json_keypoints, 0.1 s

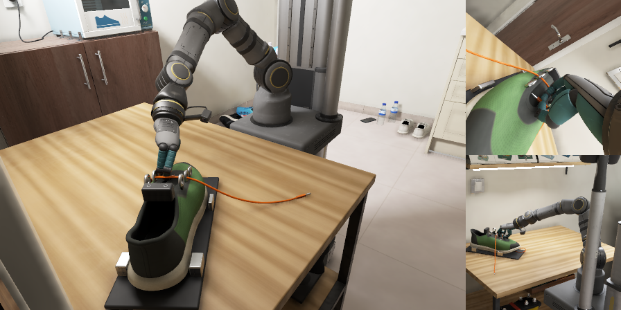R 625 136 888, 37 8 -92, 64 70 32, 0, tips 14 33 89, 16 46 91, 6 38 53. Base. Camera 893 537 1193, -66 -57 -48, -64 77 -4
{"arm": {"points": [579.7, 126.8, 998.7, 618.2, 129.2, 884.6, 630.9, 143.3, 891.0], "thumb": [14.0, 32.9, 88.9], "index": [16.0, 45.7, 91.1], "middle": [5.6, 37.7, 53.0]}, "base": [0.0, 0.0, 0.000]}

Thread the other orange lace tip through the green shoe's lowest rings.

{"arm": {"points": [580.2, 126.3, 997.2, 618.5, 128.7, 883.1, 631.2, 142.7, 889.4], "thumb": [15.2, 35.6, 88.3], "index": [15.8, 43.2, 90.1], "middle": [5.6, 38.1, 52.6]}, "base": [0.0, 0.1, 0.000]}
